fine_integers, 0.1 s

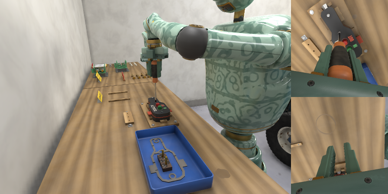R 395 -318 148, -1 0 -100, -100 -1 1, 18. L 431 -73 196, 0 1 -100, -72 69 0, 29. Base. Camera 619 662 375, -17 -92 -35, -98 20 -5
39516,-31758,14785,22293,-22125,-112,1831,43092,-7278,19650,-12329,28814,85,2896,0,0,0

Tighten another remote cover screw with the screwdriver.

39537,-31780,14780,22290,-22123,-115,1831,43208,-7318,19692,-13336,28414,117,0,5,6,2
